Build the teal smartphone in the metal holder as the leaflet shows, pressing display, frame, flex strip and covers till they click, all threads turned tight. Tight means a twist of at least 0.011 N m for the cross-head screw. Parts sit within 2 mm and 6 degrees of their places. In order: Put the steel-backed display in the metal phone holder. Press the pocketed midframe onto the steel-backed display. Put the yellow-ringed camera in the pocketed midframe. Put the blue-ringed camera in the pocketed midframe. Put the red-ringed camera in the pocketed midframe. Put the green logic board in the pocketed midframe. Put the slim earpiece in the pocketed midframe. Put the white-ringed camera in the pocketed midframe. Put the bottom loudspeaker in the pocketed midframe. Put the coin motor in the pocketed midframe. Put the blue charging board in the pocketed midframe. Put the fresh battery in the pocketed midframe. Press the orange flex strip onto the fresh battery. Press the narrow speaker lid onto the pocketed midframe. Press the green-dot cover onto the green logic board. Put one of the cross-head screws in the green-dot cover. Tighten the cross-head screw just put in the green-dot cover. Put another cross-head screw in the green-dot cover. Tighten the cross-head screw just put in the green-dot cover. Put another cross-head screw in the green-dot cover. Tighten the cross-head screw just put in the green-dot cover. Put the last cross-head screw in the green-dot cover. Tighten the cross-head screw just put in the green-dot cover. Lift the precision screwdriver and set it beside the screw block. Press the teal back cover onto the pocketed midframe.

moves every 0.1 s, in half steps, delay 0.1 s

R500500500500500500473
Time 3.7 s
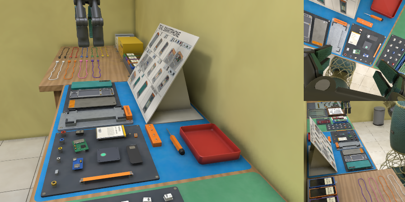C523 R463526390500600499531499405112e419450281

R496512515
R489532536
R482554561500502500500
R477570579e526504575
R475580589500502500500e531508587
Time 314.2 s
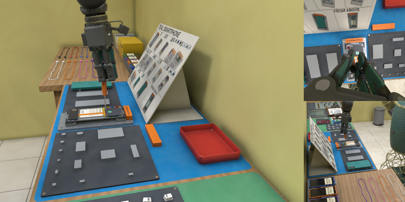C523 R466556426514599498485500401013e429454319

R498504499501518498500
R498504499501520498500e492494508
R499504498500520500500
R501504498502518501500
R501504498500520500500
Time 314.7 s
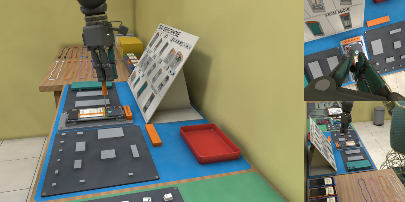C523 R466556425514599495468500405013e426452322

R498504499500524500500
R498504499500526500500
R498504499501526498500
R498504499500526500500e490494514
R498504499500526500500
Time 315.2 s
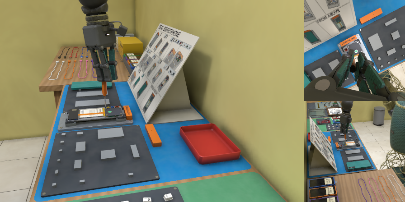C523 R465556425512599493449500414013e423450326

R499504498500526500500
R497504497501526498500
R499504498500526500500e489494512
R499504498500526500500
R501504498500526500500
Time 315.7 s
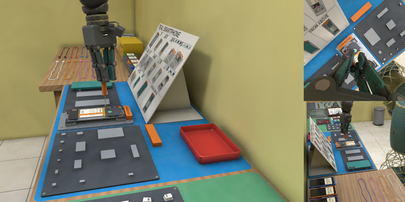C523 R465556424510599490430500429013e419448329

R498504499501526498500
R498504499500526500500e492496514
R498504499500526500500
R498504499500526500500
R496504501501524498500
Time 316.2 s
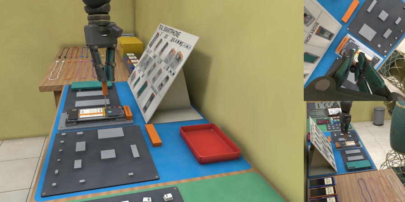C523 R465557424507599488415500448013e416446332

R496504501501524498500e488496513
R498504499500526500500
R499504498500526500500
R498504499500526500500
R498504499500526500500e490496514
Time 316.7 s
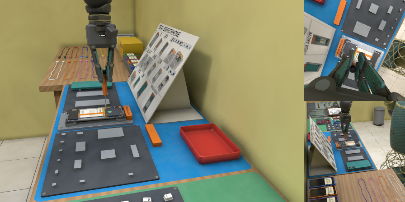C523 R464557423504599487405500469013e413445336

R498504499500526500500
R498504501500526500500
R498504501499526498500e490498514
R498504501499526498500
R498504499500524500500
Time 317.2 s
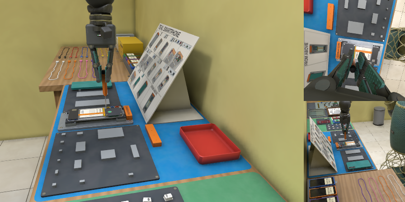C523 R463557423501599486400500493013e410444339

R498504499500516500500
hold
hold
hold
R500504500500494500500
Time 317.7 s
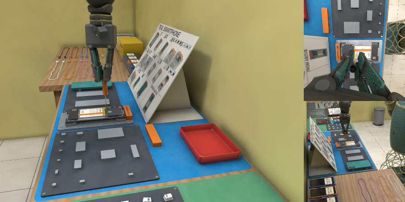C523 R463557423500599486400500505013e409443341

R500504500500488500500
R500502500
R500498500
R500494500500498500500
R500492500500494500500
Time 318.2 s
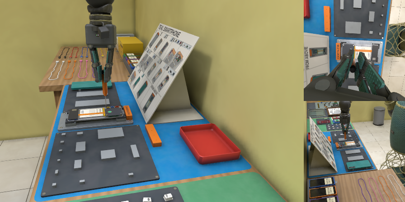C523 R463556423500599486400500499013e409443340

R501494502500466500500e517504482
R505500505500436500500
R505502503500422500500e535514461
R503500503500420500500
R503500503500422500500e538520456
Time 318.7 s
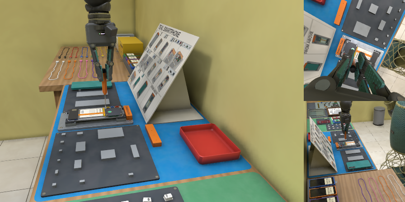C523 R464556424506599487408500460013e414445334

R503500505500422500500
R503502503500420500500e541524453
R503500505500420500500
R503500503500422500500e545532454
R503502505500422500500
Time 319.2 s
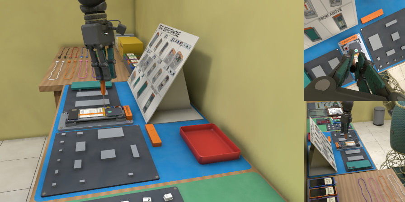C523 R465556425513599495461500408013e424451323

R503502505502420501500e547540454
R505500505500426500500
R503500503500454500500
hold
hold
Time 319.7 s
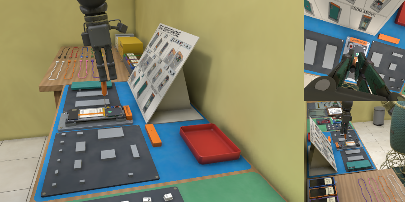C523 R466556426513599504524500403013e435459313

hold
R501500502500500500500
R503500505
hold
hold
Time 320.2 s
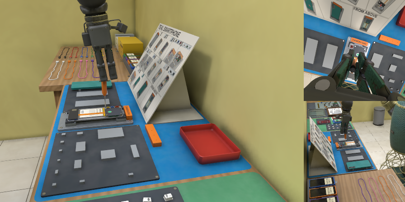C523 R466556427513599504526500403013e435460313

hold
R499500502
R499502502e505506497
R499506502
R500506500
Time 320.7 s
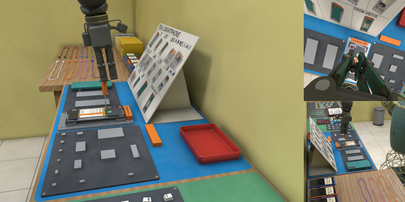C523 R466556427513599504525500403013e435460313

R500504500500506500500
R500504500501514498500
R500504500500518500500
R500502500500518500500
R498502499502518501500
